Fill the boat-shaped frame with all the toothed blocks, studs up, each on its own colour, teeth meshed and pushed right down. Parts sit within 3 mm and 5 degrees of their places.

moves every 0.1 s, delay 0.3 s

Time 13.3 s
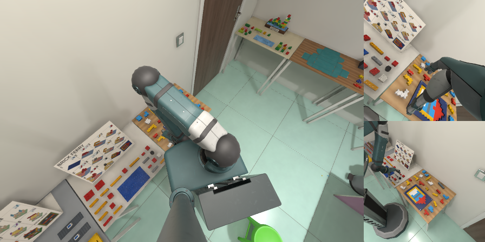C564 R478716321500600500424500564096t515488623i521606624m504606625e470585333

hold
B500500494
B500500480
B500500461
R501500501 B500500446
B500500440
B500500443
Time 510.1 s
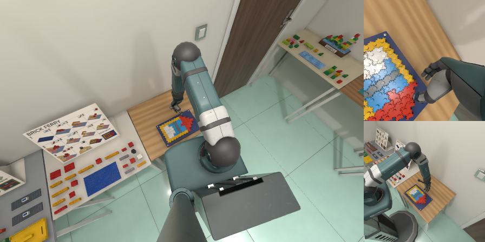C564 R491724382539580455447560561048t515515624i522578626m504578625e502588357

R494501510494501497500
hold
R500499501
hold
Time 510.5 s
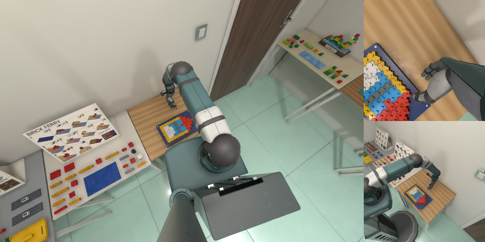C564 R484726392545562435458578546048t515515624i522578626m504578625e499607359

hold
hold
hold
hold
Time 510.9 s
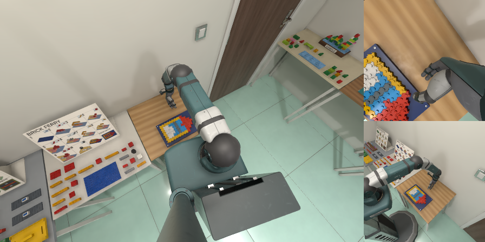C564 R483726392545562435458578546048t515515624i522578626m504578625e499607359

hold
R507492493505504501500t500488500i500512499m500512500
R515483485511509503500t500484500i500516499m500516500
R524473477516513505500i500514500
R528468471519515506500
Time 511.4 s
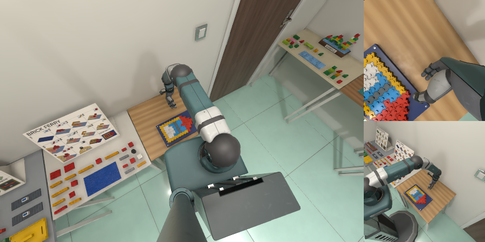C565 R484725391543564436458577549052t515513624i522581626m504580625e500603358

R532464465522518508500
R536461460524522509500
R536462461522521510500
R529470469517516508500
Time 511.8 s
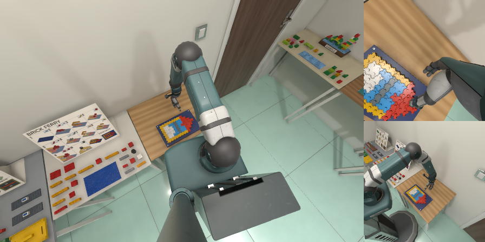C564 R494713381523583449466556576080t515500624i522595626m504594625e507572353

R518482480510510505500
R508494491504505502500
hold
R501501500
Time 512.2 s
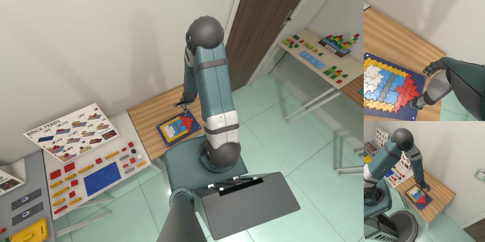C564 R505700369503595470482530594080t515499624i522595626m504594625e516555344

hold
hold
hold
hold
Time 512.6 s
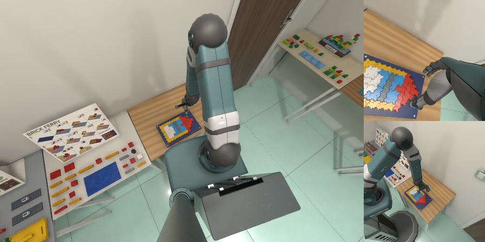C564 R506700368502596471483529594080t515499624i522595626m504594625e516554344

hold
hold
hold
hold
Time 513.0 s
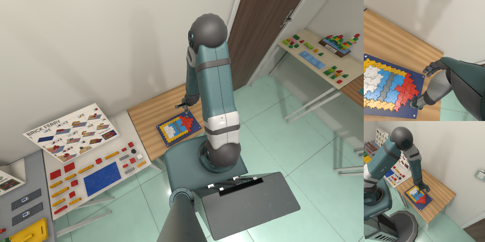C564 R506700368502596471483529594080t515499624i522595626m504594625e516554344

hold
hold
hold
hold
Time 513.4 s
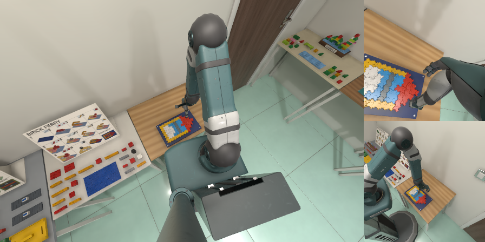C564 R506700368502596471483529594080t515499624i522595626m504594625e517554344

done
